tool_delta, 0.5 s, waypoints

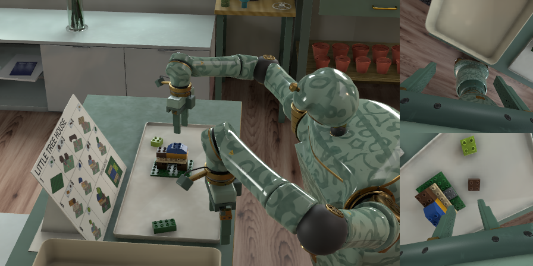R -55 1091 1843, 0 100 -1, 41 1 91, 43. L 48 943 1171, 0 100 0, -18 0 98, 110. Base. Camera 2002, 0 52 86, 100 -1 0

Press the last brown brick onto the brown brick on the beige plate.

R513524568500500526500 L500500500 B500500500
